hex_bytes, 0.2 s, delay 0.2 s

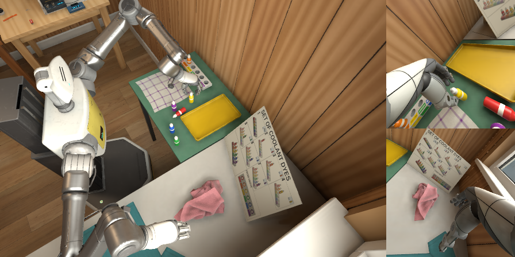R -88 921 89, 0 100 0, 98 0 22, 104, tips 9 -10 133, 25 112 135, 7 113 135, -11 113 131. L -11 1072 794, 0 100 0, -99 0 -13, 38, tips 14 -24 134, 25 -78 136, 7 -78 135, -11 -43 71. Base. Camera 1154, 0 88 47, 100 0 0

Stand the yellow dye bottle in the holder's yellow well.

8008008008008008000008008008008008008008008008008008008008007FF8627F97FF7F5C678067E580080082D800800824800800800800800800800
